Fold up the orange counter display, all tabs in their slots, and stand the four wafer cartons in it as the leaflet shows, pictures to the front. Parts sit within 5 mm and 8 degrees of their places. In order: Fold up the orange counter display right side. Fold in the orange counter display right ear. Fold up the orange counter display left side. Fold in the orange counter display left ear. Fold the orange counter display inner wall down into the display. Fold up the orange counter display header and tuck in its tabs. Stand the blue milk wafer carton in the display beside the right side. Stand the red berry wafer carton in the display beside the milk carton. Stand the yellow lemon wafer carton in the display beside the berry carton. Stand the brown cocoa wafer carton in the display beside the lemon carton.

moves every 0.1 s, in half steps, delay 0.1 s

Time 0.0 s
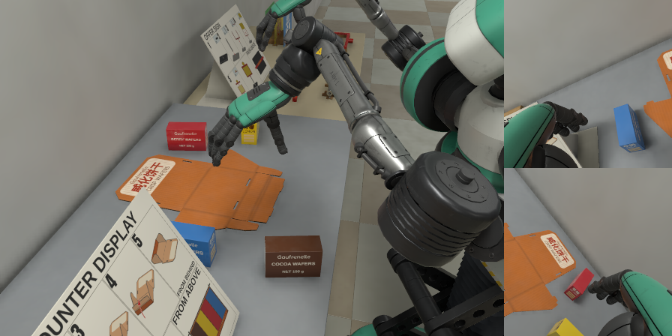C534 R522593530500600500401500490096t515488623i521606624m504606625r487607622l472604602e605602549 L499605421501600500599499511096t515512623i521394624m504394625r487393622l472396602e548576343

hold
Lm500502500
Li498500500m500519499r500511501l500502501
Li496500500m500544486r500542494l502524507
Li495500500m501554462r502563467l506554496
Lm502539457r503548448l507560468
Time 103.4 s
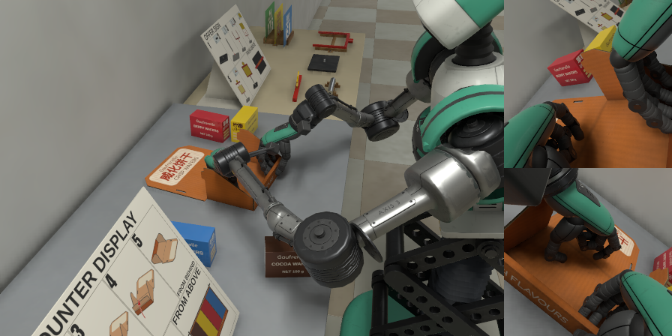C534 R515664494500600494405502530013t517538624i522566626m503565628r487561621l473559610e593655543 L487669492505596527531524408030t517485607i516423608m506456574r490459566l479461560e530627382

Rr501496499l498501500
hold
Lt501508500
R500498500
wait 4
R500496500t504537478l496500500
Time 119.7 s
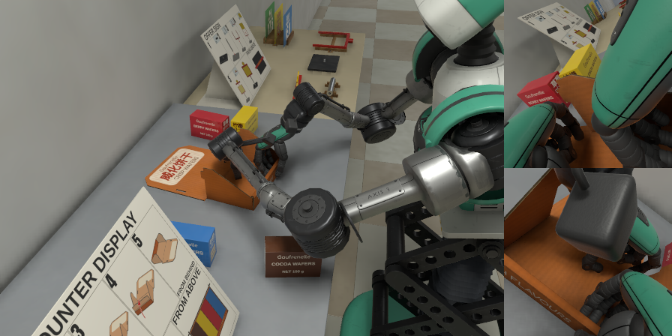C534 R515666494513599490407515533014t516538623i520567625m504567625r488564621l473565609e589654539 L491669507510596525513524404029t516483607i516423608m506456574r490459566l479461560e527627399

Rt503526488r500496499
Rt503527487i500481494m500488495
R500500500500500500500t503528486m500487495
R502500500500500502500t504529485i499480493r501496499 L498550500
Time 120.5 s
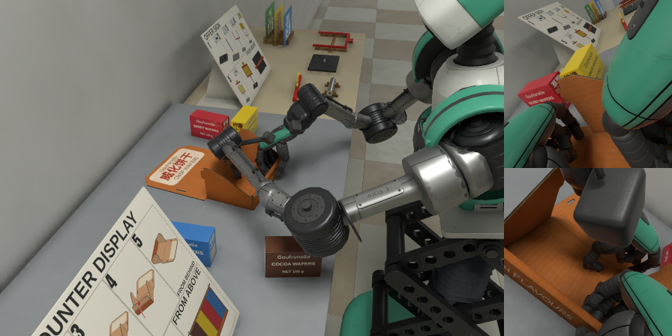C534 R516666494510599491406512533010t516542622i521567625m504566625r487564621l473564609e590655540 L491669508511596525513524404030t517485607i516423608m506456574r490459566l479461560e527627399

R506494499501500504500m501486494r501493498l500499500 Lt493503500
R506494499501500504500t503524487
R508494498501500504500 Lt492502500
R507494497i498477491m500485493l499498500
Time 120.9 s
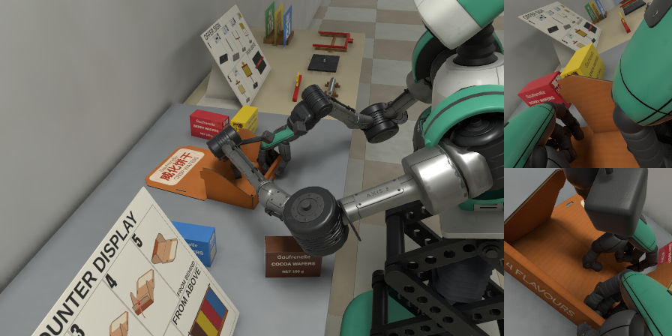C534 R517665494506600492406509533005t516546621i522566625m505566625r488564622l474563609e592655541 L491669508511596525513523404031t517486607i516423608m506456574r490459566l479461560e527627400

R504494499498502502500t503524486i498480493m500489496r500495499l499499500 Lt492502500
Ri499480493 Lt492501500
R504494499500500500500l500499500 Lt492501499
Lt492501499
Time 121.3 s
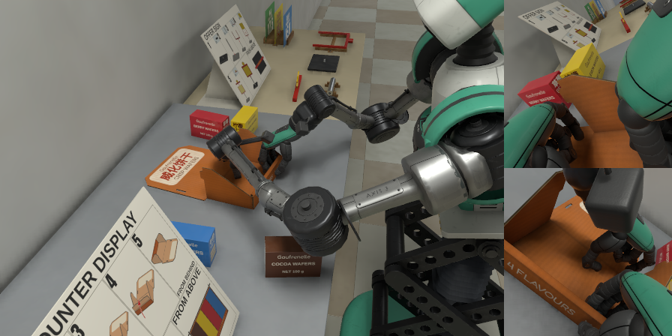C534 R517665493505600492406507533004t516547621i521566625m504566625r487564622l473563609e593655541 L491669508511596525513523404030t517485607i516423608m506456574r490459566l479461560e527627400

Rr501493498
Lt491501500
hold
R502498500 L498548498
R498500500 L498546498
R496502503 L500544498
R494502503 L500542498
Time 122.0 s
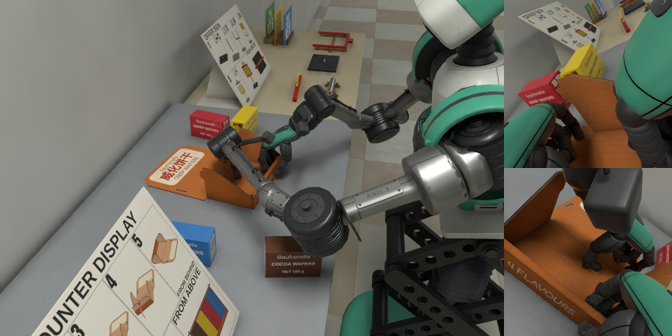C534 R517665493505600493406507533004t516547621i521566625m504565625r488564622l473563609e592655541 L491669508511596525513523404029t516484607i516423608m506456574r490459566l479461560e527627399

R493502503t504525485i499479493r500494498 L498540498t492501500
R493502503 L498538498
R493502505 L498536498t494502500
R493502503t504527484m500489496l499499500 L500534498
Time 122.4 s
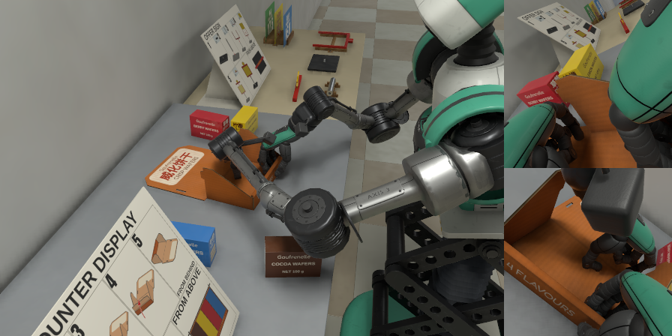C534 R516666494505600493406507533004t516546621i520565625m504564625r487563622l473562609e592655541 L492669507510596525513524404028t514483606i516423608m506456574r490459566l479461560e527628399

R493502503 L497532496t496503500
Lt497503501
Lt499504501
L498532498
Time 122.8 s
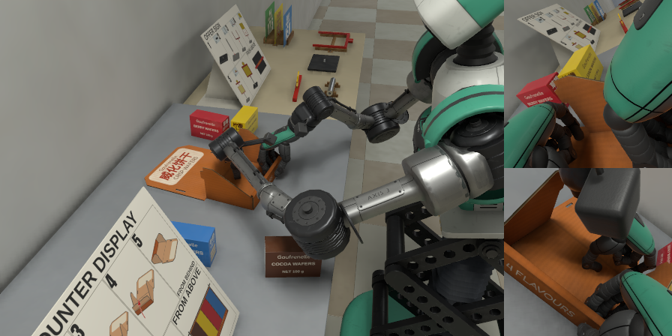C534 R516666494505600493406507533004t516545621i520564625m504564625r487562622l473561609e592655541 L492669507510596526512525404027t512482606i516423608m506456574r490459566l479461560e527628398

Rt505528482m501490496r501496499l499499500 L498530498t499505501
R494504503 L497508494t499505501
R494506503 L496482489503502495500t500506501
L489454463504502491500
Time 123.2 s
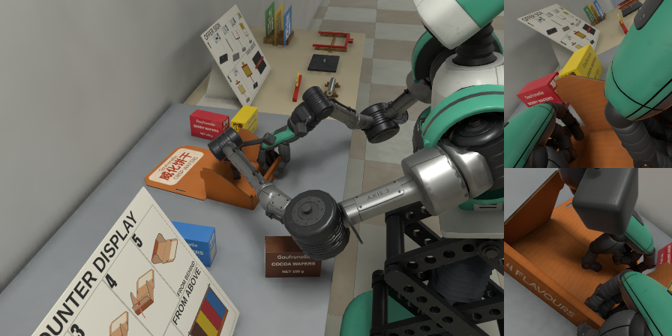C534 R516666494505600493406507533003t516545621i520564625m504563625r488562622l473560609e592655541 L492669507511596525512524404029t513483607i516423608m506456574r490459566l479461560e527628398

L486434438505502485500t502501500
L500446425502496481500t503497499
L521468429498488478500e509486431
L543490439495480474500e518488423
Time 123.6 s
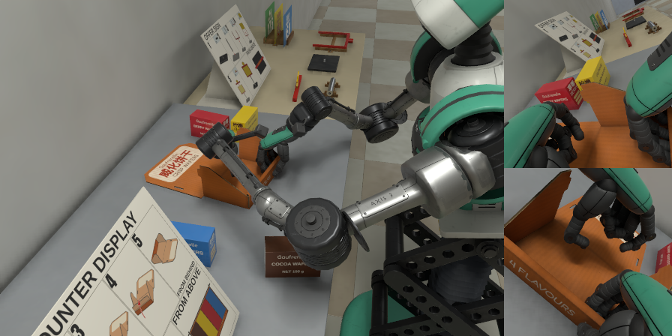C534 R515666494504600493406506533003t516546621i520565625m504563625r488562622l473560609e592655541 L491658495521594528516525404030t515485607i516423608m506456574r490459566l479461560e527625390

L557500446493476475500
L559506456494476479500
L548506464495480483500
L527502481496488489500
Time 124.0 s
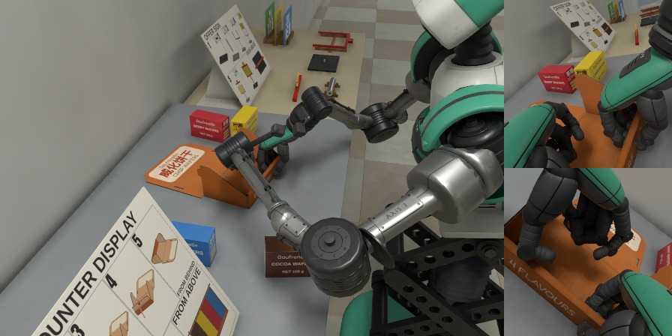C534 R515666494504600493406506533003t516546621i520565625m504563625r488562622l473560609e592655541 L502658484530591528535517408029t516484607i516423608m506456574r490459566l479461560e531623374

L509502494
hold
hold
L500500500
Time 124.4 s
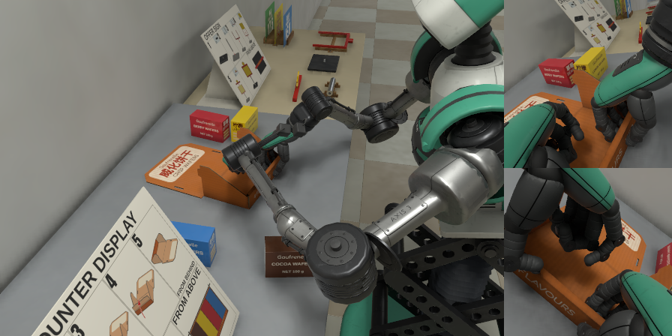C534 R515666494504600493406506533003t516546621i520565625m504563625r488562622l473560609e592655541 L504658482533590528539514409029t516484607i516423608m506456574r490459566l479461560e533623370

hold
L500498498
L502498498
Rt503529483m500491497r500497499l499501500
L502500500
hold
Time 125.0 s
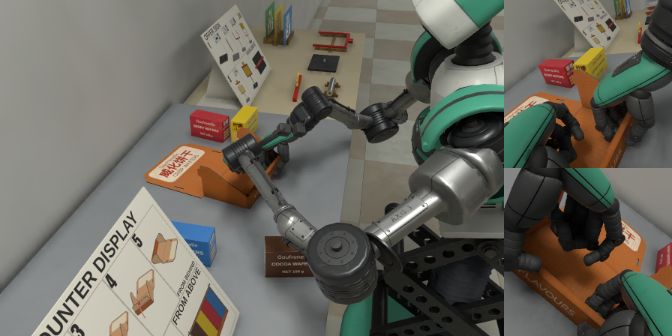C534 R515666494504600493406506533003t516546621i520565625m504563625r488562622l473560609e592655541 L504658482533590528539514409029t516484607i516423608m506456574r490459566l479461560e533623370

hold
L490512510500506500500
L481522518500512500500
L485530515
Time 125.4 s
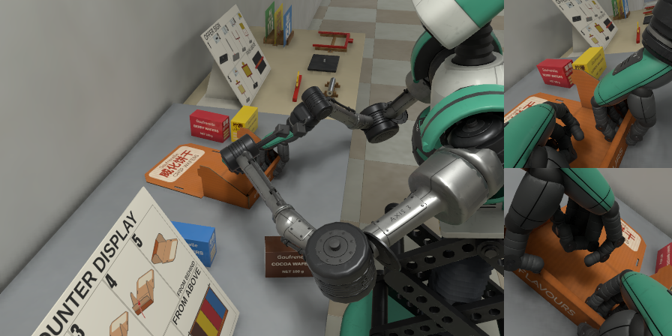C534 R515666494504600493406506533003t516546621i520565625m504563625r487562622l473561609e592655541 L503659483533590527536514408029t516484607i516423608m506456574r490459566l479461560e533623371

L493530505
L500536500
L502542500t496500500
L502542502
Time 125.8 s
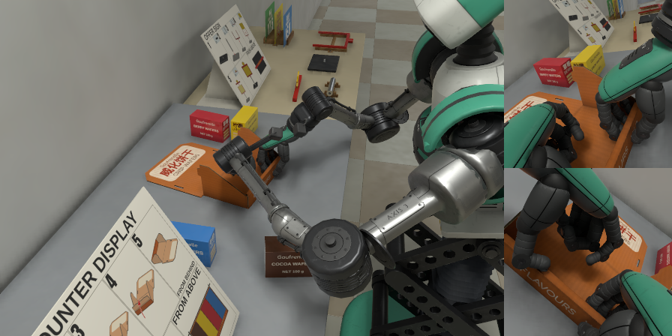C534 R515666494504600493406506533003t516547621i520566626m504564626r487562622l473561609e593655541 L501661484534590526534514407028t520483606i516423608m506456574r490459566l479461560e532625375

Lt493501501
hold
L505540503502502500500t492502501
Lt491502501
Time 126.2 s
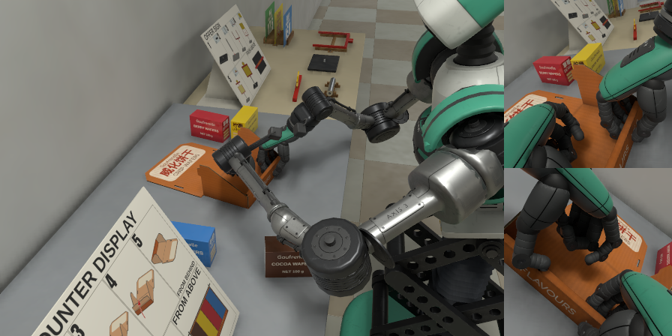C534 R515666494504600493406506533003t516547621i520566626m504564626r487562622l473561609e593655541 L501661484534591525534513407028t521482606i516423608m506456574r490459566l479461560e531625375

Lt490502501
Lt489502501
L504536501t488502501
L504506501t487502501
R500504500 L504472501t486502501e500486488
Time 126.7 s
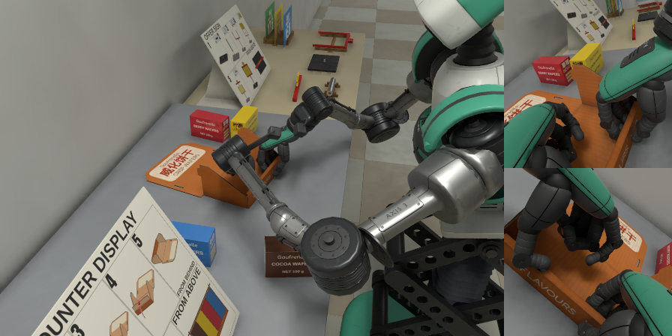C534 R515666494504600493406506533003t516547621i520566626m504564626r487562622l473561609e593655541 L501661484535591524533512407029t520483606i516423608m506456574r490459566l479461560e531625376

R505504495 L501466494505502503500
R514504487500498498500 L503476483503506506500t499501500
R529504472498494498500 L512496469502508508500t507499500
R541504461498490498500i500479492m501490496l500498500 L518500456500510508500t508499500
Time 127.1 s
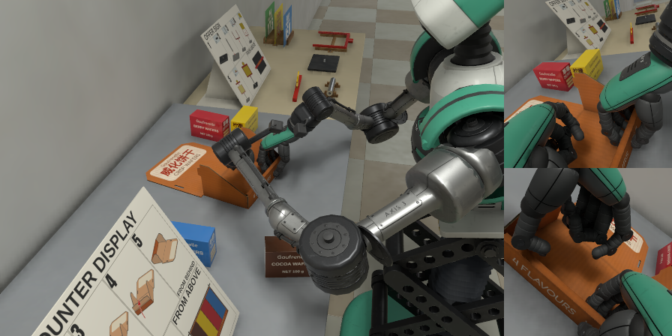C534 R516666493504600493406507533003t516547621i520566626m504564626r487562622l472561609e593655541 L502656483534591524531513406030t508485607i516423608m506456574r490459566l479461560e531622374

R550504452500488498500 L527502442498510509500t505499499
R553504447500486498500 L532502435498508509500t502500499
R551504449500486498500t502528482i500478491r500499500l500501500 L531502437498510509500
R548504454500488498500e504506491 L526502444497510507500
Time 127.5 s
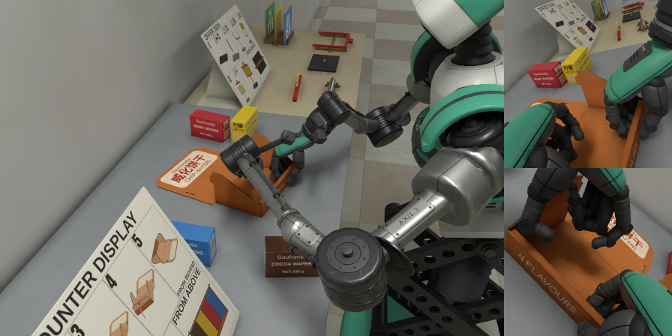C534 R525666484505600493403506525003t517547621i520567626m504564625r488560621l473559609e595657539 L507657471529593521524514404029t515484607i516423608m506456574r490459566l479461560e536621363

R536504465500492498500 L518502456497510505500
R524504477500494498500 L507506474499508506500
R514504487t501527483i500477492l500499500 L494524523506502521500
L485544570515496538500
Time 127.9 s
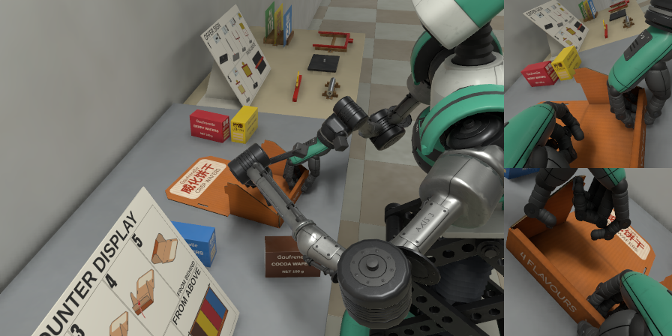C534 R533666477505600493402506519003t517547621i520567625m504564625r488561622l473560609e596658537 L510657462525595519517515403029t516484607i516423608m506456574r490459566l479461560e541618356

L488552565514496532500
L494548532e498520513
L497540507
L500534500
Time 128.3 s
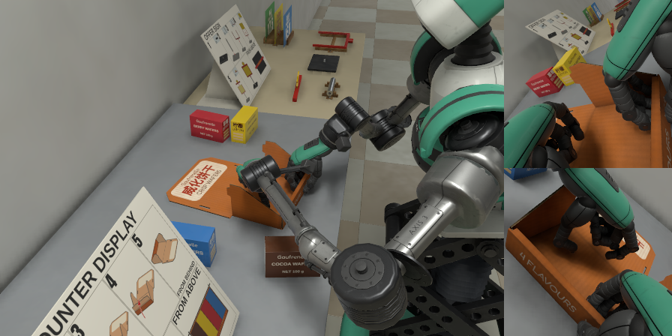C534 R533666476505600493402506519003t517547621i520567625m504564625r487561622l473559609e596659537 L508667472507596527515525404029t516484607i516423608m506456574r490459566l479461560e541624360

L500526500
L500526500
hold
hold
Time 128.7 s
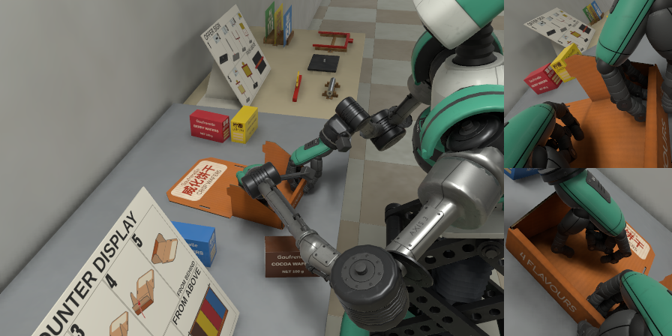C534 R533666476505600493402506519003t517547621i520567625m504564625r487561622l473559609e596659537 L507669472506596527516525405028t516482606i516423608m506456574r490459566l479461560e541625360

Lt500502501
hold
Rt500522487i500481494m500492497 Lt499503501
R496504503t499509496i500493498m500497499 L502524502
R493504503t500499500i500501500m500501500r500501500
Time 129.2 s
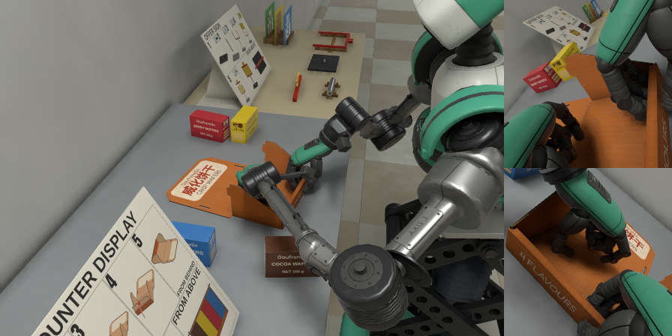C534 R533666476505600493402506519003t517547621i520567625m504564625r487561622l473559609e596659537 L507670472506597526516524404028t517482606i516423608m506456574r490459566l479461560e541625360

R489504506t500499500i500501500l500502500
R485504507t500499500i500502500m500502500r500503500l500503500 Lt500504502
R487502507t499500499i500502500m500503500r500503500l500503500
R489500506t499496499i500506500m500507500r500506500l500506500
